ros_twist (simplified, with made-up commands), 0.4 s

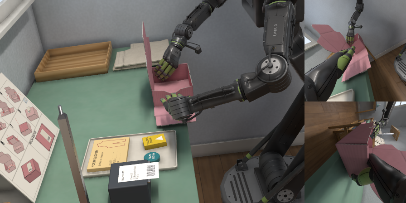R 458 -131 809, 70 4 -72, -5 100 0, 5, tips 14 38 123, 21 59 124, 4 58 125, -13 57 121, -27 59 109. L 402 257 807, 4 -39 -92, -8 92 -39, 29, tips 55 -104 74, 27 -143 98, 4 -153 102, -17 -145 98, -40 -123 85. Base. Camera 416 1632 1598, 5 -89 -46, -99 1 -14

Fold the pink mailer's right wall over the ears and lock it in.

right_twist: {linear: {x: 0.001, y: 0.000, z: 0.000}, angular: {x: 0.00, y: 0.00, z: 0.00}}
right_gripper: {position: 0.019}
right_thumb: {thumb_x: 0.000, thumb_y: -0.044, thumb_z: 0.006}
right_index: {index_x: 0.000, index_y: 0.032, index_z: 0.004}
right_middle: {middle_x: 0.000, middle_y: 0.034, middle_z: 0.003}
right_ring: {ring_x: -0.001, ring_y: 0.028, ring_z: 0.001}
right_little: {little_x: -0.001, little_y: 0.018, little_z: 0.001}
left_twist: {linear: {x: 0.000, y: 0.001, z: 0.000}, angular: {x: 0.00, y: 0.00, z: 0.00}}
left_gripper: {position: 0.028}
left_thumb: {thumb_x: 0.000, thumb_y: 0.000, thumb_z: 0.000}
left_index: {index_x: 0.000, index_y: 0.003, index_z: 0.001}
left_middle: {middle_x: 0.000, middle_y: 0.000, middle_z: 0.000}
left_ring: {ring_x: 0.000, ring_y: 0.000, ring_z: 0.000}
left_little: {little_x: 0.000, little_y: 0.000, little_z: 0.000}
cmd_vel: {linear: {x: 0.000, y: 0.000}, angular: {z: 0.000}}
